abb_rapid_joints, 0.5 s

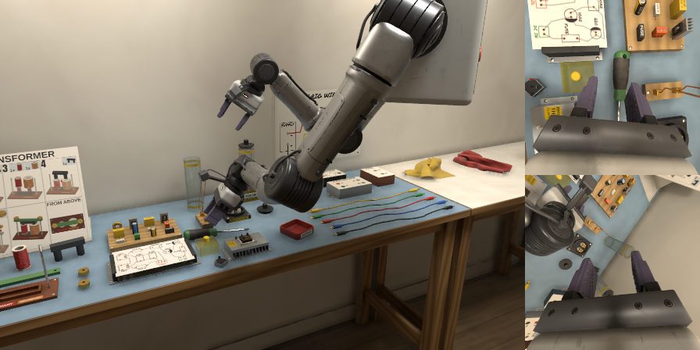R joints 30 -8 -35 107 0 -102 112, 524 41 1175, 55 18 -82, 79 22 58, 53. L joints 29 12 -56 74 -10 -80 -91, 555 129 901, 52 38 -77, 59 -81 1, 44. Torso joints 718. Base. Camera -58 1043 1398, 41 -85 -32, -90 -43 -2
T_ROB_R: MoveAbsJ [30.0,-7.9,-35.4,106.6,-0.2,-102.1,111.6], vmax, fine, tool0;
T_ROB_R: g_MoveTo 53.1;
T_ROB_L: MoveAbsJ [28.8,12.0,-56.1,74.4,-10.0,-80.2,-90.5], vmax, fine, tool0;
T_ROB_L: g_MoveTo 43.5;
Set_torso [718.0];
Set_base [0.0,0.0,0.0];

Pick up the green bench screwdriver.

T_ROB_L: MoveAbsJ [30.6,5.7,-55.4,66.7,-12.2,-83.4,-85.7], vmax, fine, tool0;
Set_base [0.0,-0.2,0.0];
